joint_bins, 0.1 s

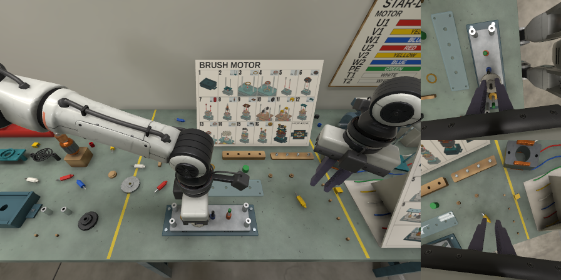R joints 69 66 -70 121 83 -94 83, 380 -290 102, 0 0 -100, -50 -87 0, 22. L joints 93 17 -109 116 85 -73 10, 321 28 47, -1 0 -100, -100 0 1, 21. Torso joints 382. Base. Head 0 48. Camera 149 0 529, 67 0 -74, 0 -100 0

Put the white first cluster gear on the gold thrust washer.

128 128 128 128 128 128 128 44 128 128 128 128 128 128 128 73 128 128 128 128 128 128
